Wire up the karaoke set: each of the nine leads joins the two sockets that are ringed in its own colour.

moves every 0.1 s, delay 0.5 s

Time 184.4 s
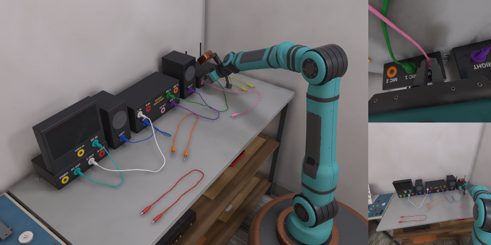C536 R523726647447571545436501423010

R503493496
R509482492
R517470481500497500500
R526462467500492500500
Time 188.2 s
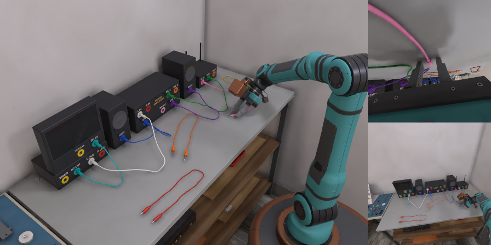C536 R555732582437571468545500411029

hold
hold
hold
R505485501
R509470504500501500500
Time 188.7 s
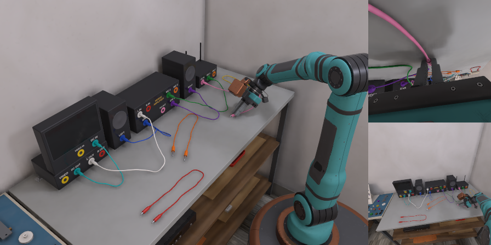C536 R555732582437571468545500411010

R510450505500504500500
R505437504500508500500
R486435497500516500500
R465441489501522500500
R445456481501528500500
R434468477501530501500
R431478475500531502500
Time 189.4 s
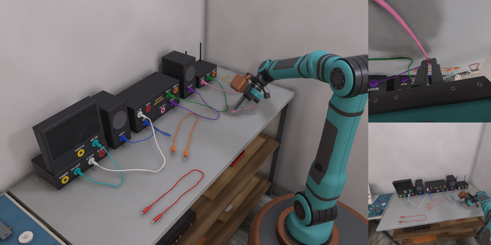C536 R557725583437571469544500410010

R431484475501530502500
R433488476501529502500
R434491477501529501500
R437496481501527502500
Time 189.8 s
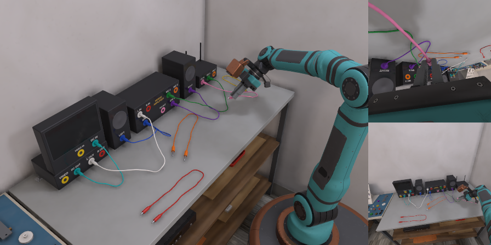C536 R548706581433572483524500403010

R441500484501525502500
R447507490501522502500
R452514495500520501500
R456522501500519501500
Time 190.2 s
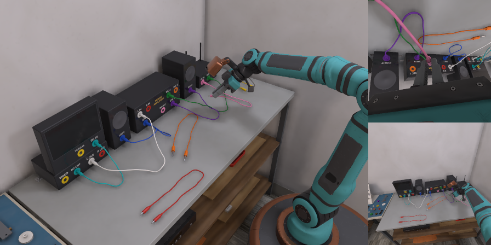C536 R526700574431572507490500400010

R458528506501517501500
R458532511501514501500
R458534515501511501500
R463530517500507501500
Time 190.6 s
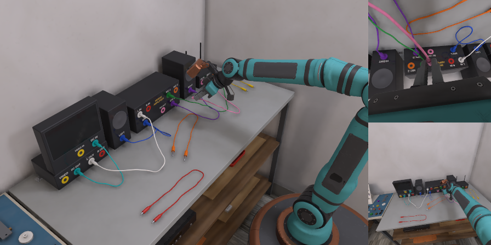C536 R506700569435571527462500408010

R471523517
R482514512
hold
hold
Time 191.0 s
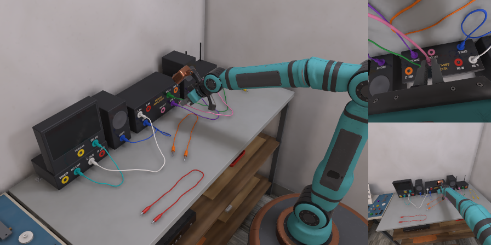C536 R492709571442571540444500417010

hold
hold
hold
hold
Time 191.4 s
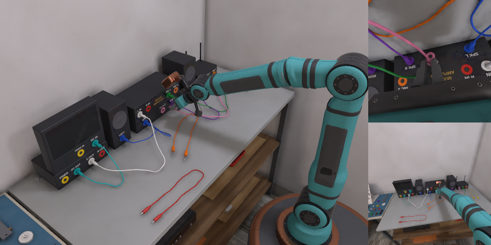C536 R481718577444571543439500421010

R501499500
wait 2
R499505501
R498512503
R496518504
R494519506
R493516506
R492510507
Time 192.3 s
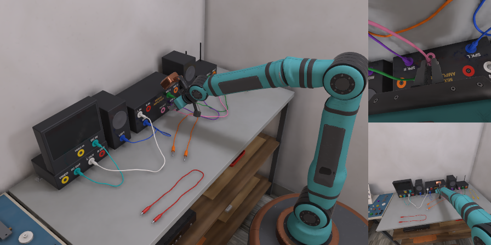C536 R481719577444571543439500421010

R492505506
R493501506
R494500505
R494498505
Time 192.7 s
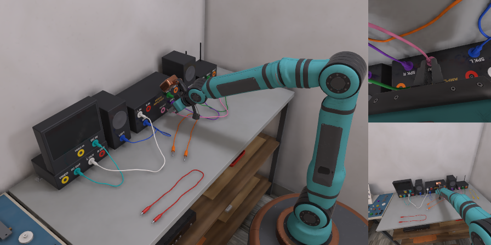C536 R479723579444571543439500421010

R495498504
R495499504
R495500504
R494500505
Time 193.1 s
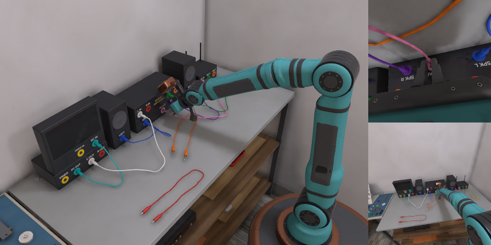C536 R477726581444571543439500421010

R494500505
R493500506
R492501507
R493501506
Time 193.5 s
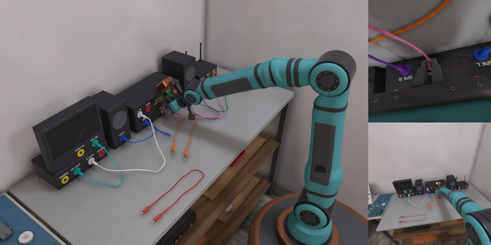C536 R475726582444571543439500421010

R494500506
hold
hold
R493501506
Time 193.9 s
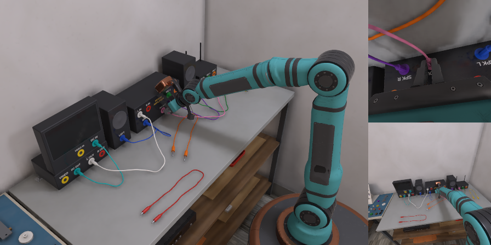C536 R474726583444571543439500421010

R492501507
hold
hold
hold
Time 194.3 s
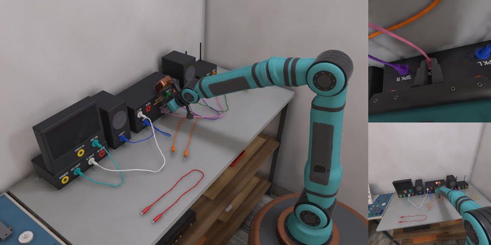C536 R473726583445572542439500421010

R496500504
R499499502
R500499501
R502499500
hold
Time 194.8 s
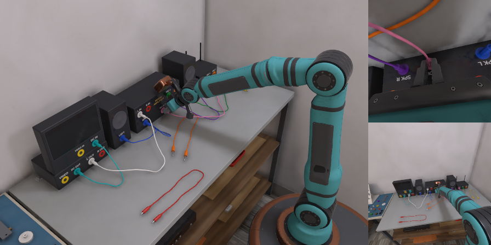C536 R473726583445572542439500421010

hold
hold
R501499500500500500519
hold
hold
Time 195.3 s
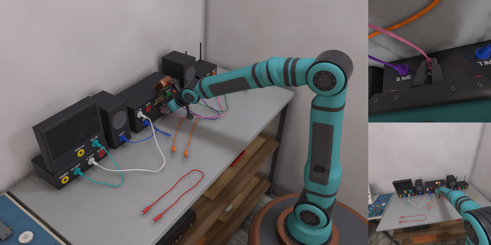C536 R473726583444571543439500421010

hold
R506495496
R515489489
R523482478502497497500
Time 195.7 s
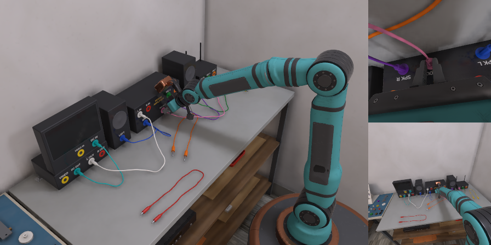C536 R473726583444571543439500420025

R528477467504490492500
R526478463505483485500
R519482464504476480500
R512488467503472478500
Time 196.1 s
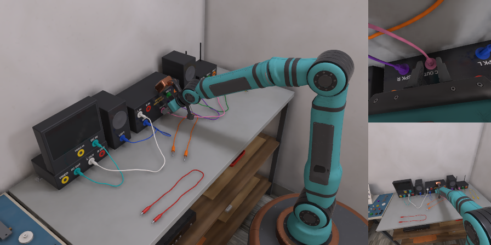C536 R474726583444571543439500421029

R508492469502468478500
R506494469501466480500
R504494470499465481500
R502495470497464483500
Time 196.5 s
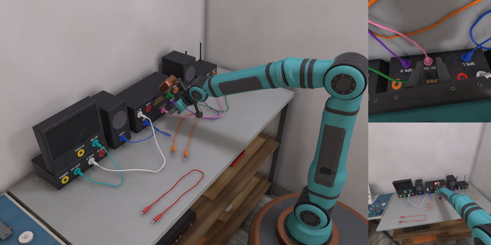C536 R482720573446575540449509414029

R501496471495463485500
R500497471494463488500
R500496472493462490500
R500497472491462492500
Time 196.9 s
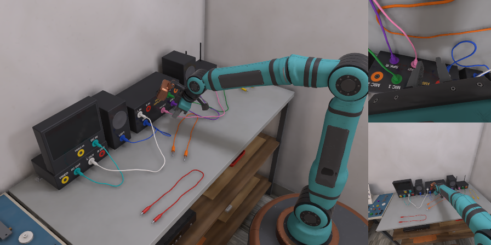C536 R485717563455586525485520403029

R499497473490462495500
R499498473488462497500
R499497474488462499500
R500497475487462501500
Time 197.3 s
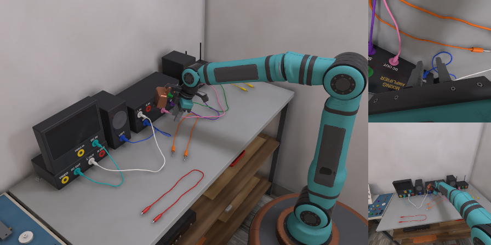C536 R485716554464593504528515405029

R499498476486463503500
R500498476484464505500
R500499475483464506500
R500500474483466507500
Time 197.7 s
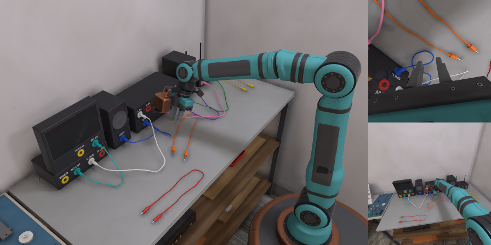C536 R485715545473594480566503425029

R499502472483469507500
R499506473486475506500
R499513476489483503500
R500514483493490501500
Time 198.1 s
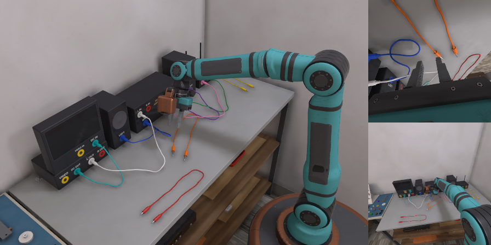C536 R485715537483589457591497458029

R500510490
hold
hold
hold
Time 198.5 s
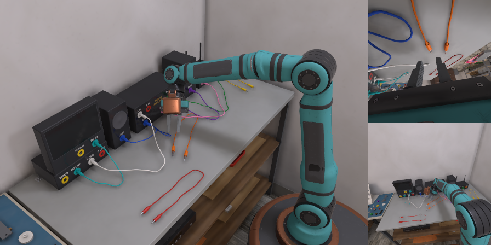C536 R484716528494579439600500491029

hold
R501509496
R500518493501500501500
R500526492
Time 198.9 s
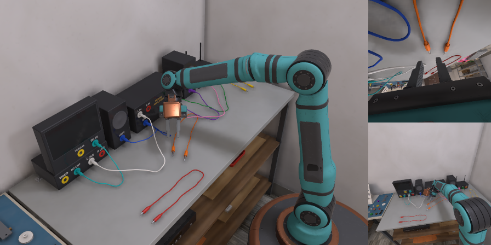C536 R484720525498576435600500497029

R500528493
R501525496
R501520498
R501512499
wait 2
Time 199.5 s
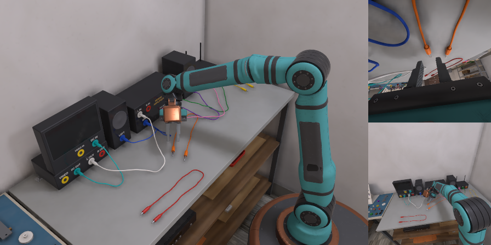C536 R484725523498576436600500497029

hold
hold
R501499500500500500471
hold
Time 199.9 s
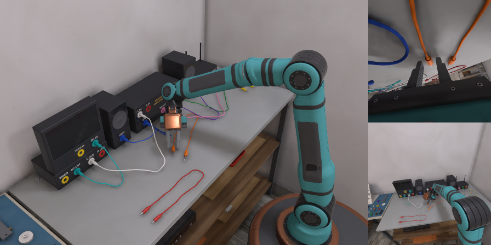C536 R484732522498577436600501497029

hold
hold
hold
hold
R501484506
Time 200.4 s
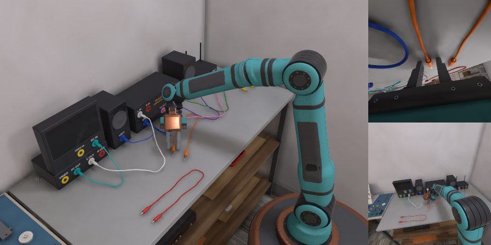C536 R484733522498577436600501497023

R501468511501500502500
R501448517504502505500
R501435520506504509500
R502425519508505512500
R502420516509506514500
R502418512510506515500
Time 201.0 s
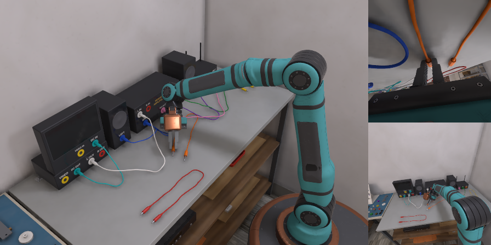C536 R484732522498577436600500497012

R502417508510507515500
R502417504510508514500
R502417501509508514500
R503417499508509514500
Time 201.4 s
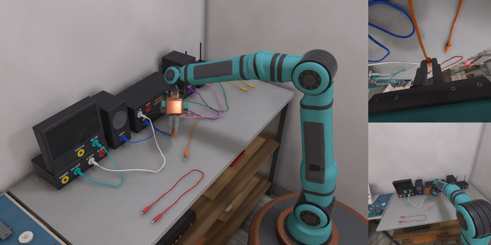C536 R484713528490580440599509494012

R503416499508510515500
R503415499507511515500
R502415499506512515500
R502415499505512515500
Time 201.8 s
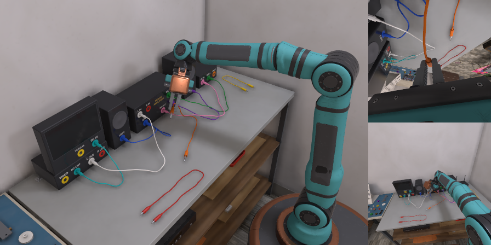C536 R484687532472583451596525489012

R502415499505512516500
R503414498504512516500
R503414499503511516500
R503414499502511516500
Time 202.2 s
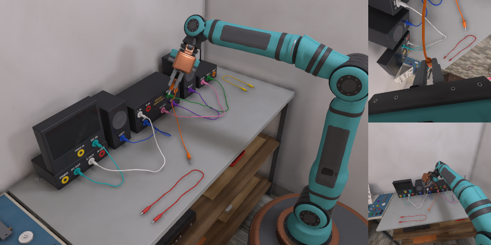C536 R485660532455581463589541481012

R503414499502511517500
R503414500502511517500
R504416504501511517500
R510428519499513515500
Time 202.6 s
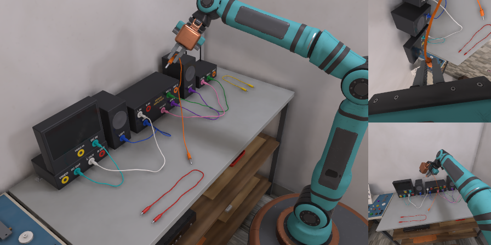C536 R485632532437574474578557473012

R517446536497516513500
R523480552494520508500
R527511560491521503500
R527535563489522500500
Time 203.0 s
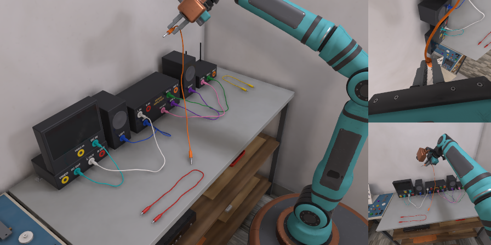C536 R486604532423562485563570465012

R527546564487522499500
R527551564487522499500
R527553564486521499500
R527553564487521499500
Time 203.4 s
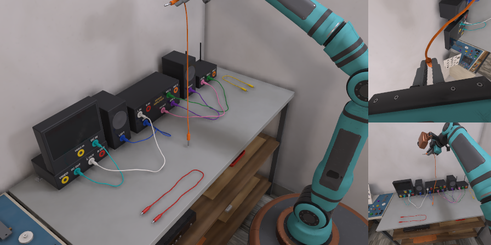C536 R490585541413550497545577454012

R527553563487521499500
R527553563487521499500
R528553563487521500500
R528553563487520500500
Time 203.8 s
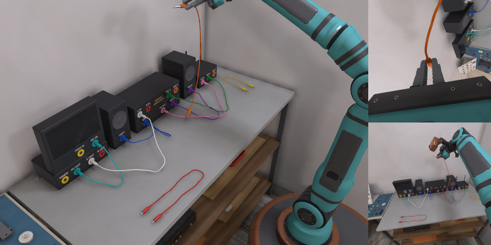C536 R499597561414550511532569435012

R528553563488520500500
R528555561488519500500
R529557559488519501500
R531559555487519501500
